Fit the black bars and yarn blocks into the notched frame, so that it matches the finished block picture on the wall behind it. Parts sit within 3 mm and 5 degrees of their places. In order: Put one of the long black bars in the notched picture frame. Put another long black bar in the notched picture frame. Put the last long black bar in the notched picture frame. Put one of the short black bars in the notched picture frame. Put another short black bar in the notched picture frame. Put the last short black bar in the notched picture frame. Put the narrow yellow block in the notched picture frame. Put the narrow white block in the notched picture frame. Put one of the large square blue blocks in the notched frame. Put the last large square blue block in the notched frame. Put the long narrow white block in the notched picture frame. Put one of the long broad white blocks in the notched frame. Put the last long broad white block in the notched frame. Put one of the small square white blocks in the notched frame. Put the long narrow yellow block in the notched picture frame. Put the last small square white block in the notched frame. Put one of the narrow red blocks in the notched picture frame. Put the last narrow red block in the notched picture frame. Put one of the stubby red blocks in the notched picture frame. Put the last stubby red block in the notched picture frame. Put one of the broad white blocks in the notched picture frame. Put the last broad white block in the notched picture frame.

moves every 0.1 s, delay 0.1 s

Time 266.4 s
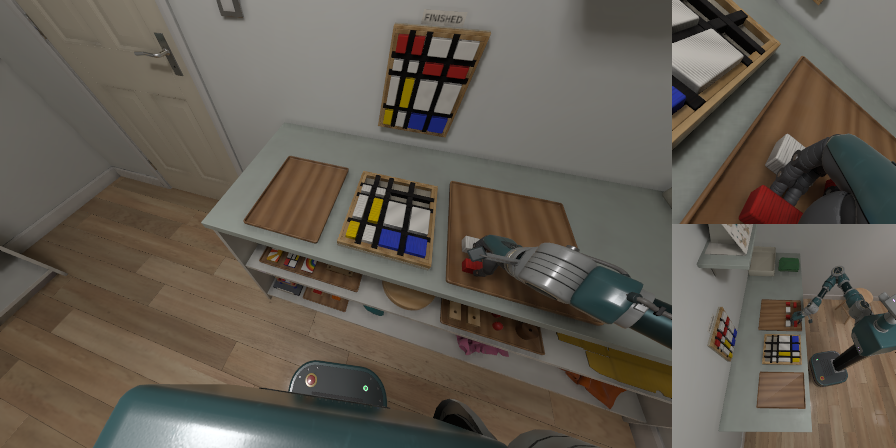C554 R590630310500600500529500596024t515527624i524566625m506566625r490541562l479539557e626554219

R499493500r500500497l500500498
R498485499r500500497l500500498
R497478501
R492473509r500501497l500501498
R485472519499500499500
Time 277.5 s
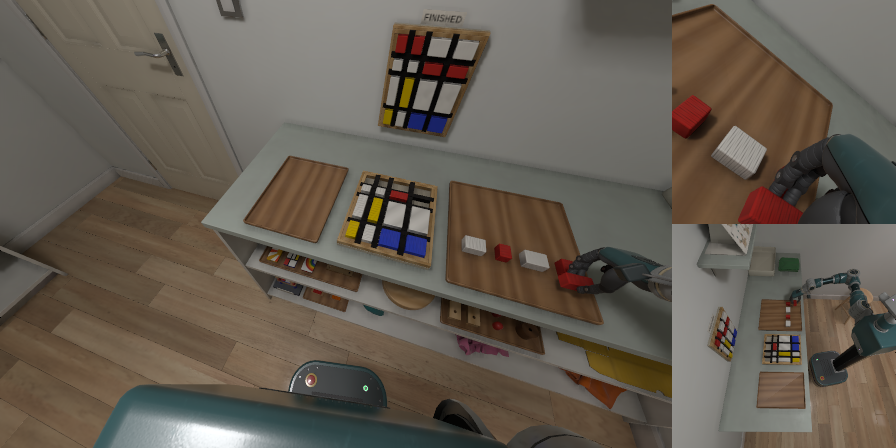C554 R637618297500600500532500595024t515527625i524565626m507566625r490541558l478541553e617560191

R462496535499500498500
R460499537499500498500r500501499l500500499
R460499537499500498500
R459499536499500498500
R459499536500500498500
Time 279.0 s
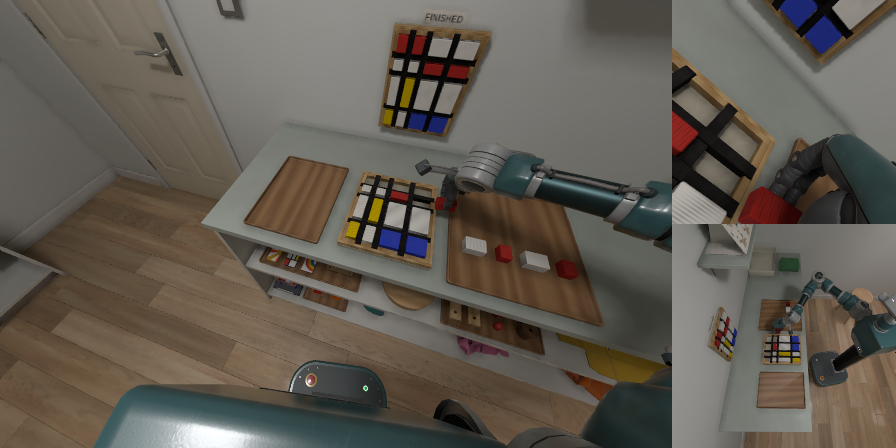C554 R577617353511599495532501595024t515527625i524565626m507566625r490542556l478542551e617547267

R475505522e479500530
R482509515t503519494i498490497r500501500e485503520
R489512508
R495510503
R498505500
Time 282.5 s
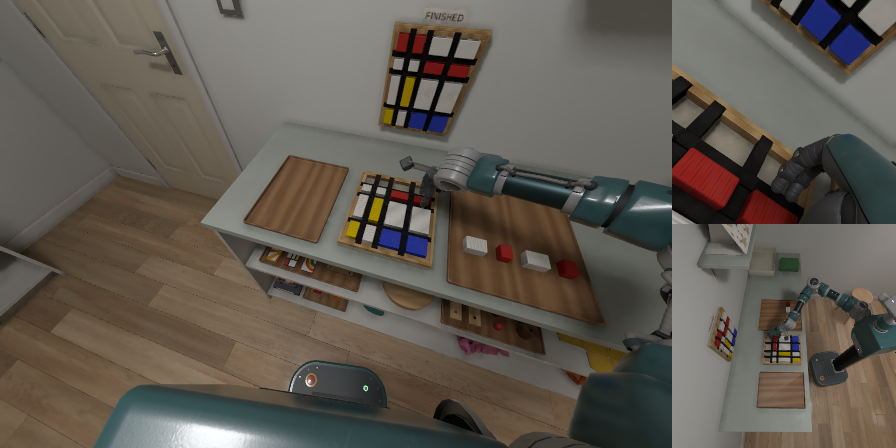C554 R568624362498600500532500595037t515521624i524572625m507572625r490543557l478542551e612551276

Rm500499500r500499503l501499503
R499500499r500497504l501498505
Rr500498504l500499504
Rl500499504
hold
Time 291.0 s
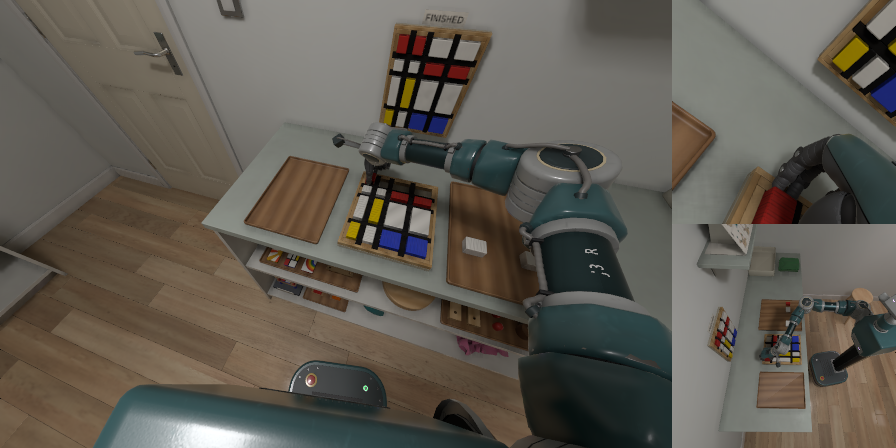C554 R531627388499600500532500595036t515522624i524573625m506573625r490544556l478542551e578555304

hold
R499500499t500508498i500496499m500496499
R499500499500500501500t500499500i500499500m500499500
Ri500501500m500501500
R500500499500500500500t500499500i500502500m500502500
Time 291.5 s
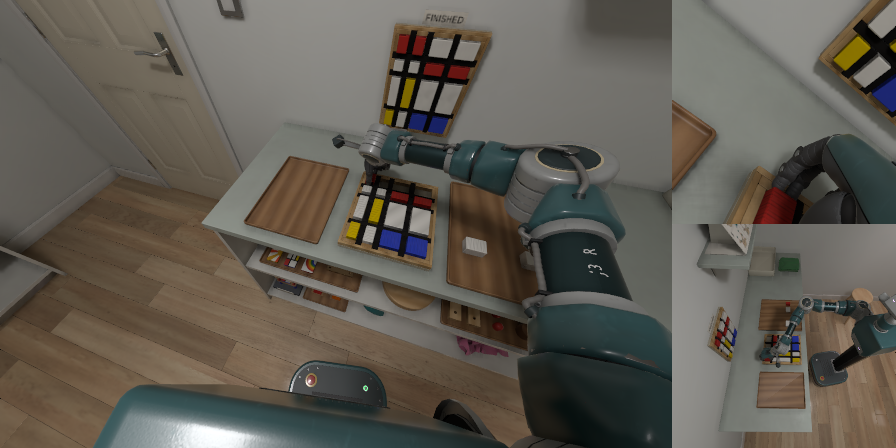C554 R531627388499600500532500595038t515520624i524573625m506573625r490544556l478542551e578556304

Rt500499500i500503500m500503500
R499499500t500498500i500503500m500503500
R499497500t500497500
R499494499m500500499
R499490499t500498500m500499500r500499502l500499501
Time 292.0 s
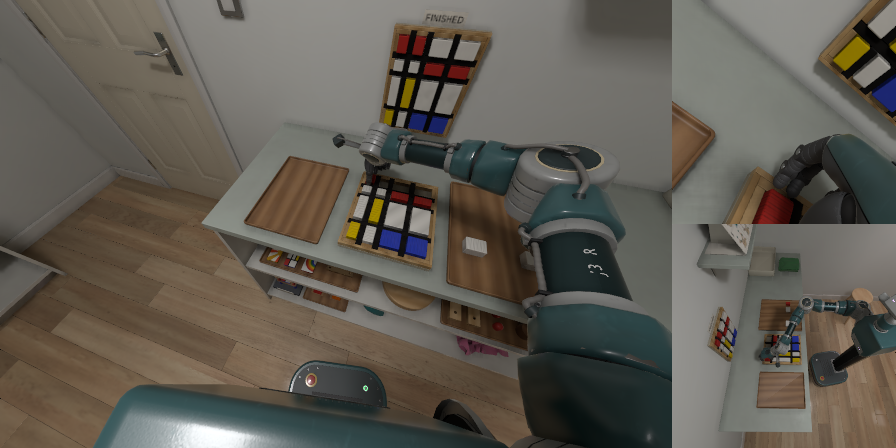C554 R531627388500600500532500595044t515518624i524577625m507577625r490544556l478542551e578555304

R500488498t500499500r500496504l501497503
R506488494r500499505l500499504
R514489489r500499503l501499503
R525493482m500501500r500501504l501499505
R534497476
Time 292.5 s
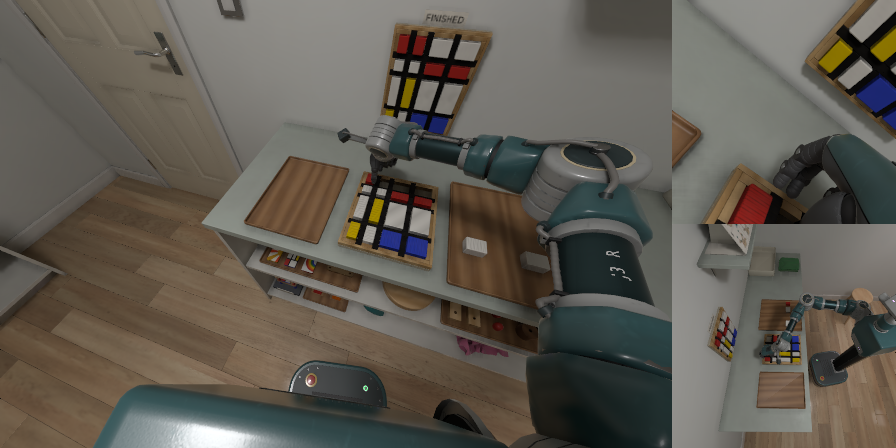C554 R537621384500600500532500595045t515517624i524577625m506576625r490541561l478539556e586552300

R541499472r500501503l500500504
R544499469r500500502l500500502
R546499468
R546500468r500499501
R545500468
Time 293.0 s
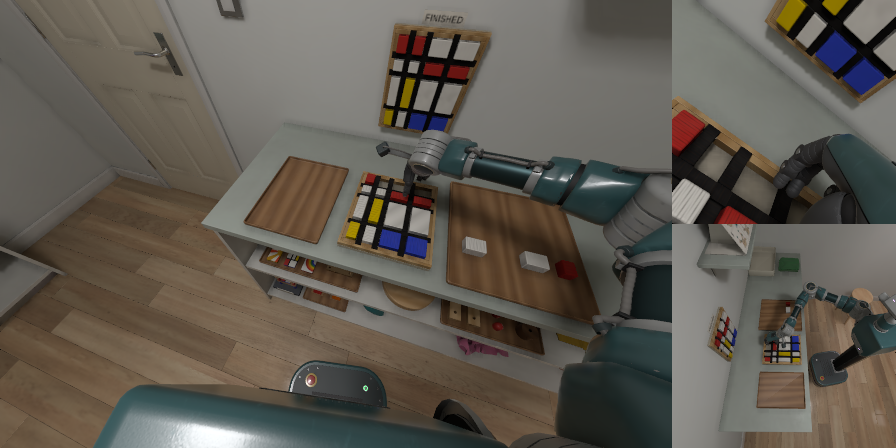C554 R558621369499600500532500595046t515517624i524577625m507577625r490542565l478539559e603552286

R545500468r500499501
R546499468
R546500468
R546500468
R545500468
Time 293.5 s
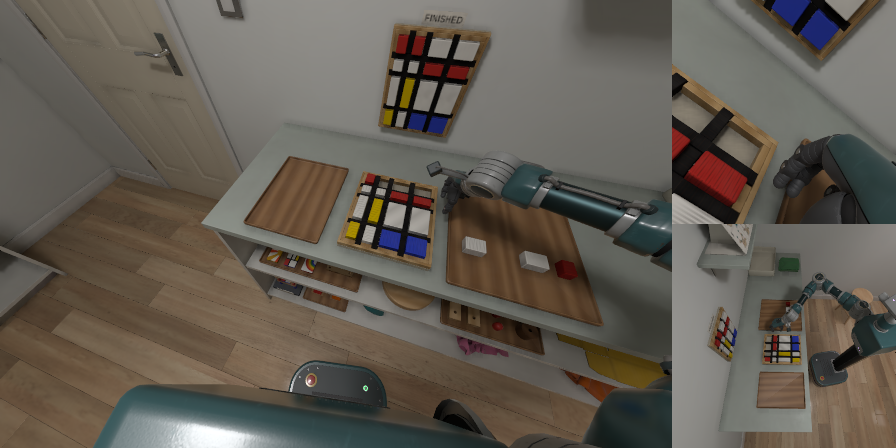C554 R583621353499600500532500595046t515517624i524577625m507577625r490540566l479539560e619553263

R545499468
R546499467
R546500467
R546500468
R546499468
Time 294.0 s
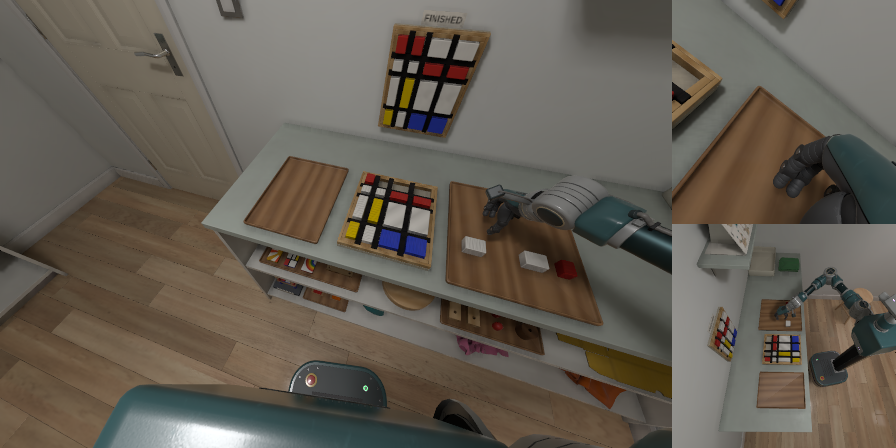C554 R608621336499600500532500595046t515517624i524577625m507577625r490540566l479539560e626553237

R546499468
R545499468e498503462
R545499468
R542499470
R539500473
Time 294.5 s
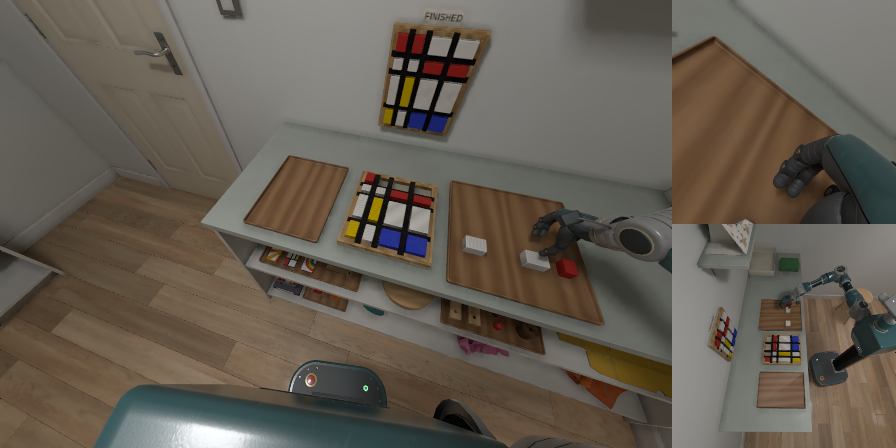C554 R634620317499600500532500595046t515517624i524577625m507577625r490540566l479539560e625553213

R533502476
R527503480
R518506486
R510509491
R504507496
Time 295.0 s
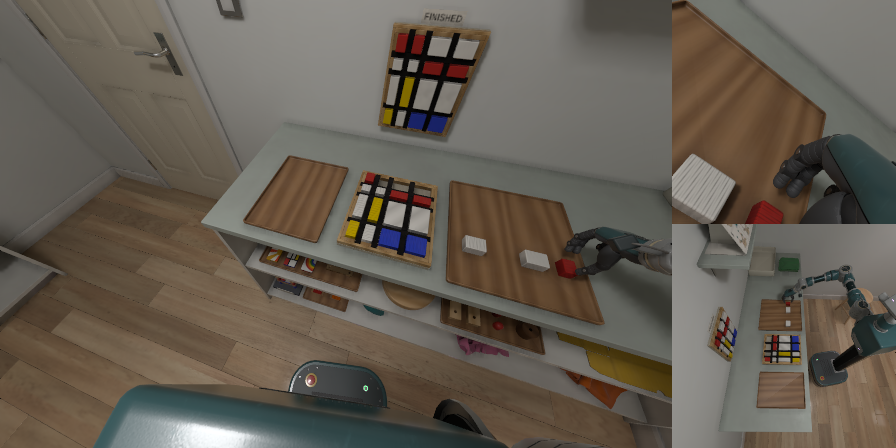C554 R647622309499600500532500595046t515517624i524577625m507577625r490540566l479539560e623552207

R501502498
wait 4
R498499500
hold
R499498500
R499499500
hold
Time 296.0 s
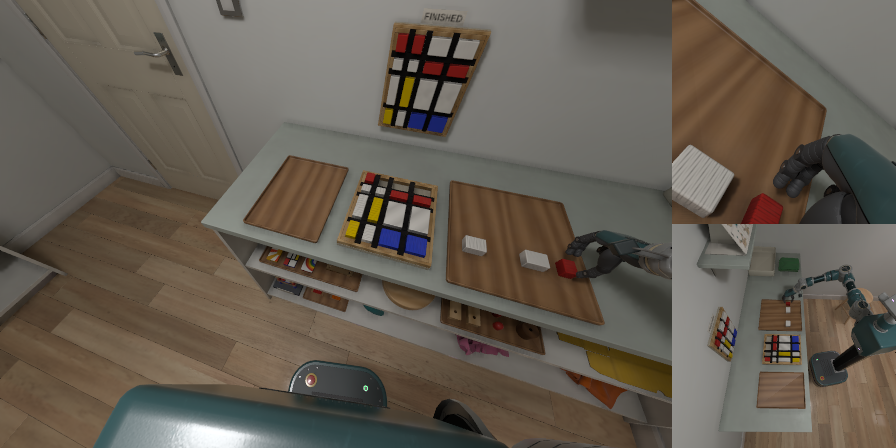C554 R648624308500600500532500595046t515517624i524577625m507577625r490540566l479539560e623552207

hold
R498506500
R498512500500501499500
R498513500
R498510499
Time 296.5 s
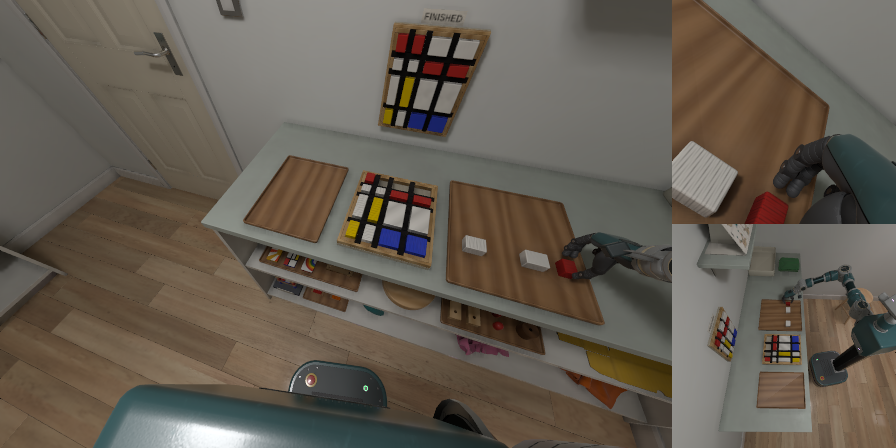C554 R648627309500600500533500594046t515517624i524577625m507577625r490540566l479539560e624552208

R498505499
hold
hold
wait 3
R498500499
hold
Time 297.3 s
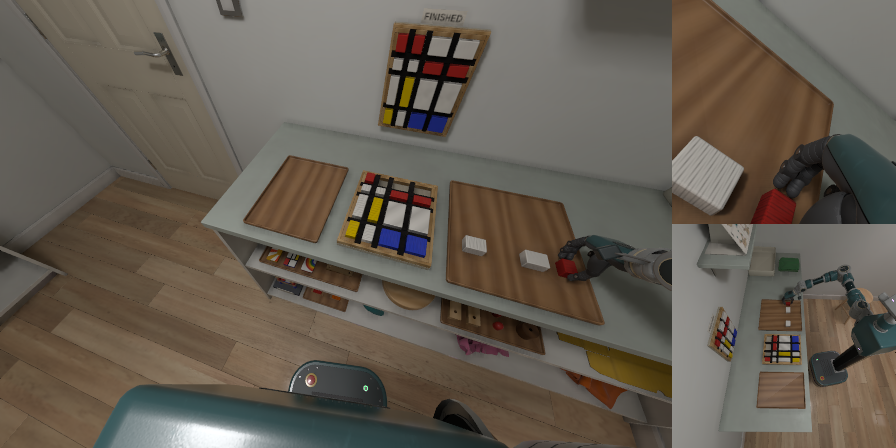C554 R648629309500600500533500594046t515517624i524577625m507577625r490540566l479539560e624552209

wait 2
Rt500505500i500495500m500495500
hold
Rt500505500i500495500m500495500
Rt500499500m500499500
Rt500506499i499497499m500497499
Rt501513497i499495499m500495498r500500497l501500498
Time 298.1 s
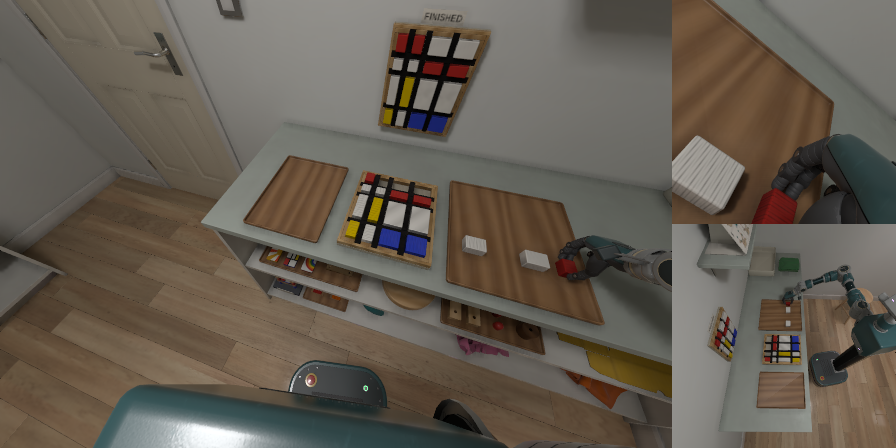C554 R647630309500600500533500594039t515519625i524572626m507573626r490540566l479539560e624552209

Rt501519496i499493499m499492498
Rr500500497l501500497
R499498499i499491498m500491498r500500497l501500497
R499495499i499490498r500500497
R499489500r500500497l500500498
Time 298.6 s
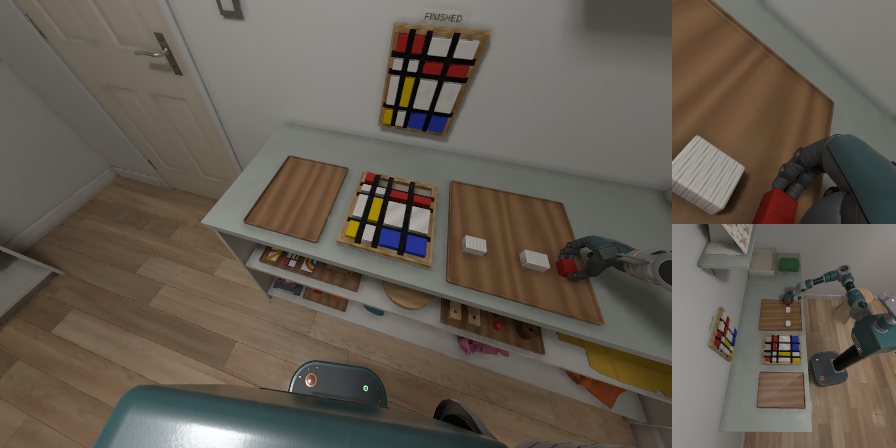C554 R648629308500600500533500594036t515522624i523572626m506573625r490540562l479539556e624552209

R498481500r500500497l500500498
R493475503
R484470509r500501498l500501498
R473475517
R462487526
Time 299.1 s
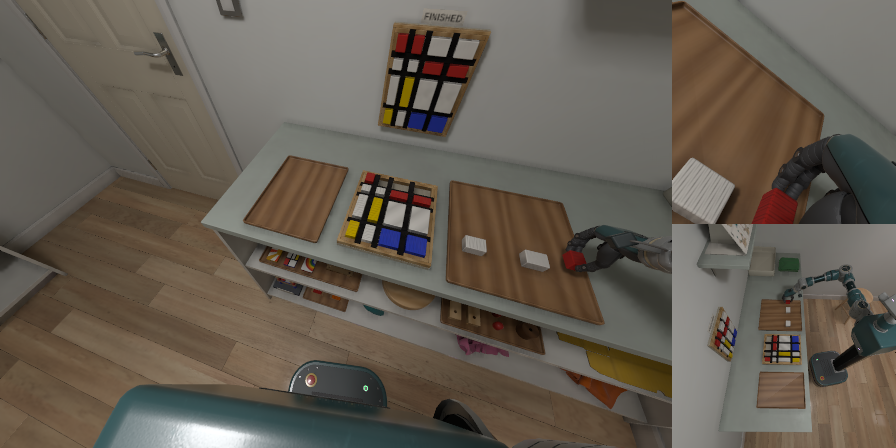C554 R645619310500600500533500594036t515521624i523572625m507572625r491540558l479539553e623552207

R455496531r499501499l500501499
R452500533
R452500532
R453499532500499501500i500491498r500501499l500501499
R453499531
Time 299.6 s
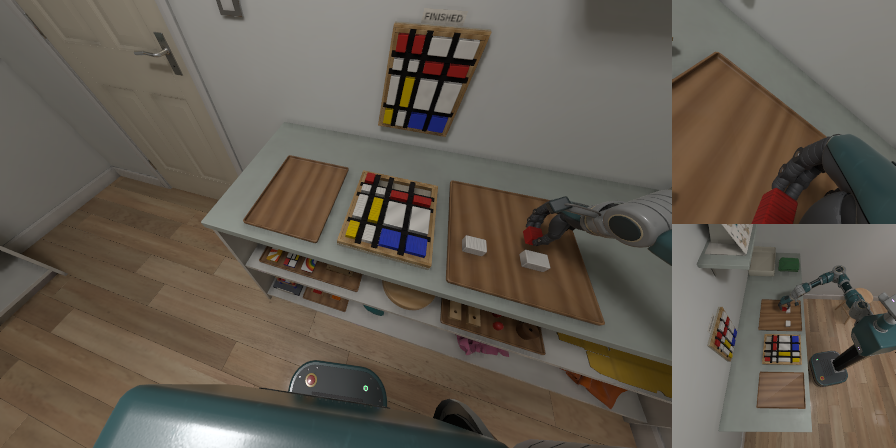C554 R623616326500600500533500594036t515521624i523572625m507572625r490542557l478541552e626553221

R453499531e498501543
R453499531e496500544
R453499532e492501547
R453499531e489501548
R453499531
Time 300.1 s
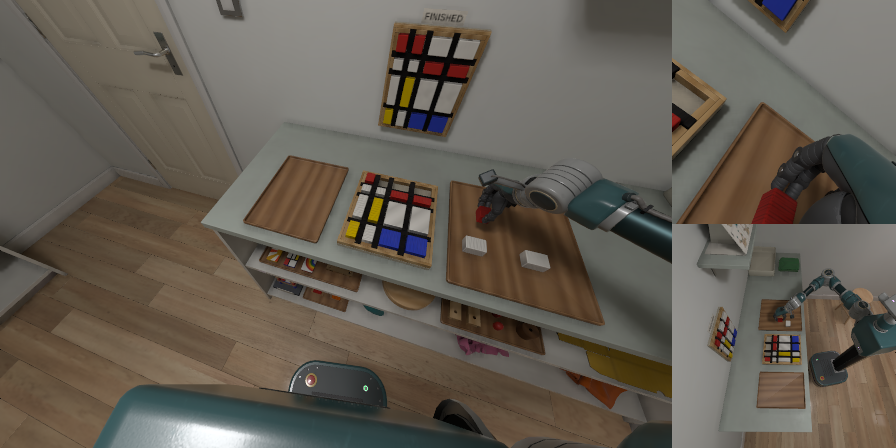C554 R596616345499600500532500595036t515521624i524572625m507572625r490542556l478542551e624554250

R453499531
R453499531500499500500
R453499531
R453499531
R453499531e469501544
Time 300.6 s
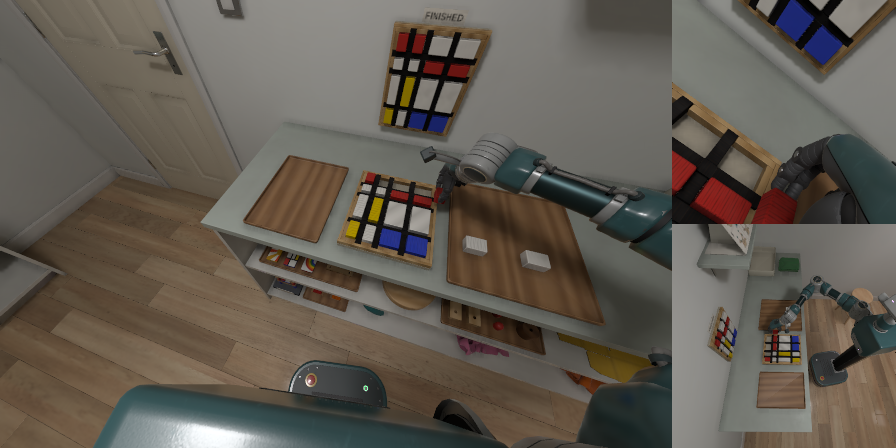C554 R574616361499600499532501595036t515521624i524572625m507572625r490542556l478542551e615555270

R453499531e467500541
R455499530e465502538
R458499527501499500500e466502533
R464502523
R470506519
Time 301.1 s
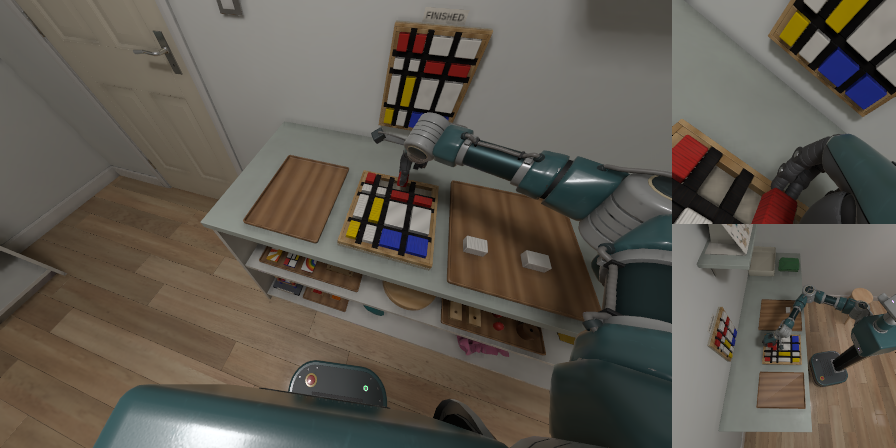C554 R549615379500600500531500595036t515521624i524572625m507572625r490542556l478542551e595555293

R479511513
R488514507
R495512503
R498506500
Rt502517496m499491497r500501500
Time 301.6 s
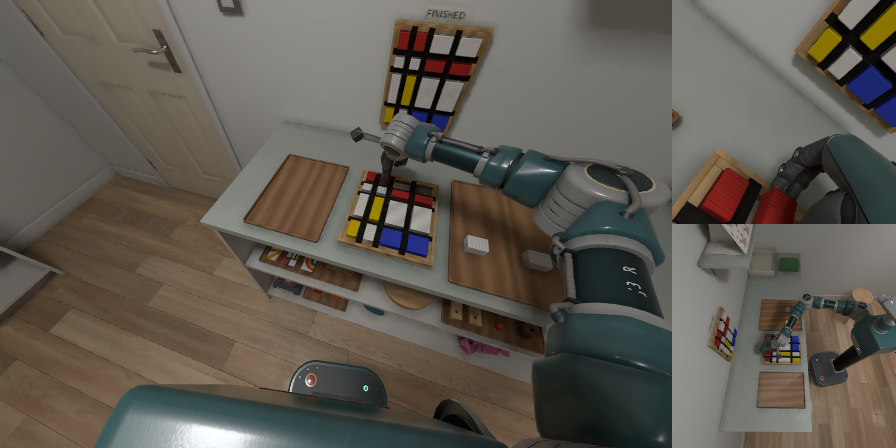C554 R542620384500600500531500595036t515521624i524572625m507572625r490542556l478542551e589558298

hold
hold
R499500500501501498500
R499502501502501497500
R498504500501501498500
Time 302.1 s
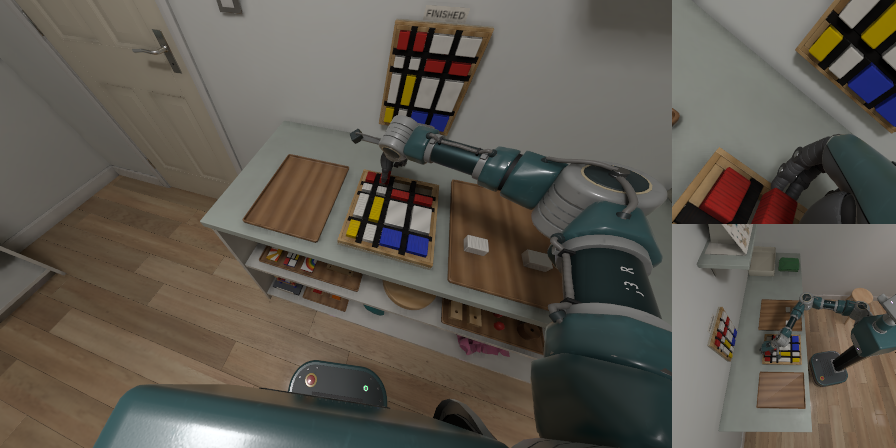C554 R541621384501600501532499595036t516521624i524572625m506572625r490543556l478542551e589559298

R498505499
R499505499
R500505499
R499506499
R499505499
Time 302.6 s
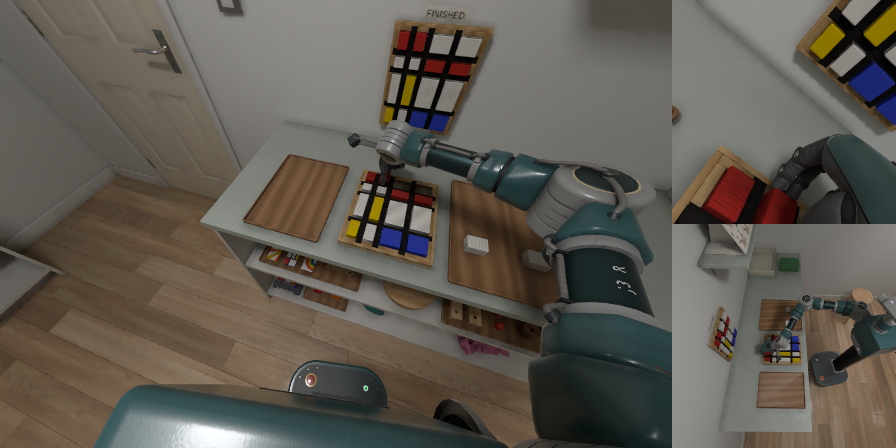C554 R541624385502600501532498595036t516521624i524572625m506572625r490543556l478542551e588560298

R499503499
hold
hold
Rt501509499i499496499m500496499
R499500498t499500500i500499500m500499500
Rt500499500i500501500m500501500
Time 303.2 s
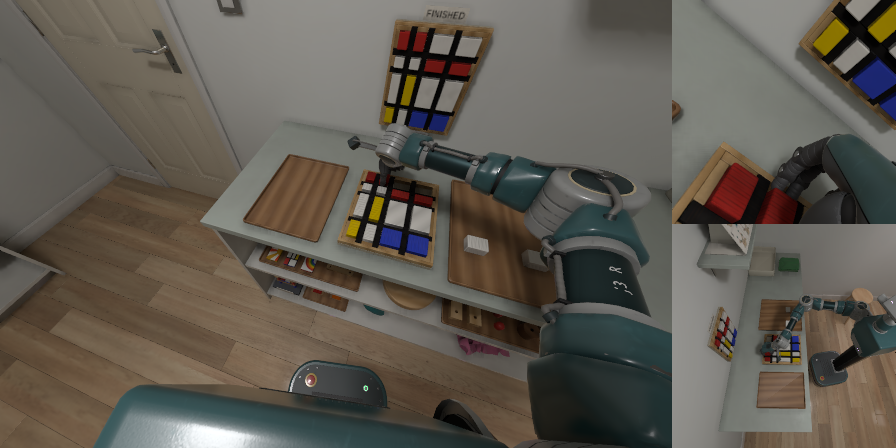C554 R541625385502600501532498595037t516520624i524572625m507572625r490543556l478542551e588561298

Rt500498500i500502500m500502500
Rt500498500i500502500m500502500
R499500499t500497500i500503500m500502500
R499498500t500497500m500502500
R499495500t500496500
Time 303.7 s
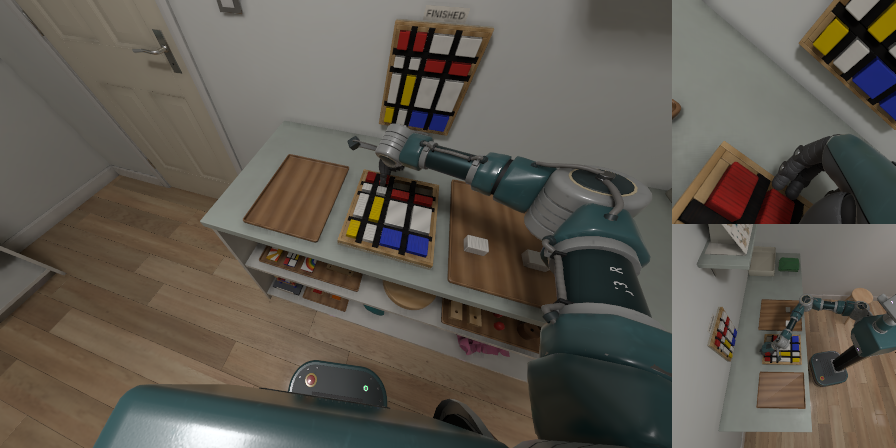C554 R541625384502600501532498595042t516518624i524576625m507575625r490543556l478542551e588561298

R499490499t500498500r500499501l500500501
R500487498t499500500r500498503l500499504
R505487493t500501500r500499503l500499503
R511489486r500499506l501498505
R520493477r500499505l500500503
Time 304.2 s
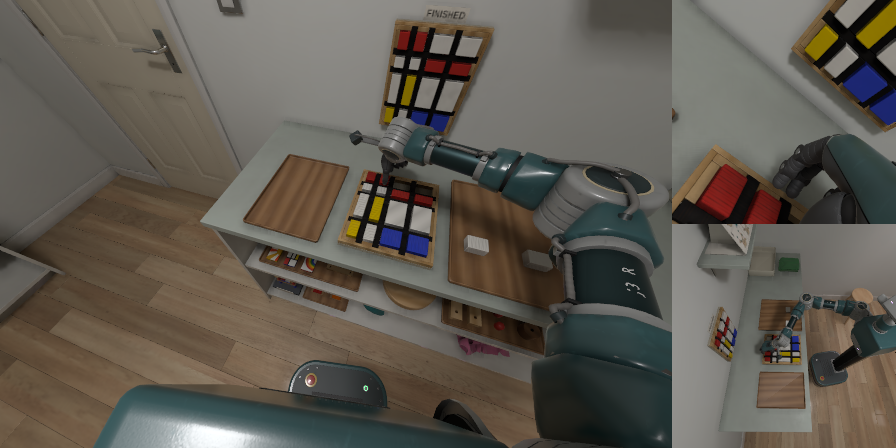C554 R543620383502600501532498595045t515516624i524576625m507576625r490542559l478540554e590559297

R527497470r500500504l500500503e531496476
R532499464r500500502e535496469
R535499460499500501500r500500502l501500502e537496463
R537500458e536497459
R537500458e533496457
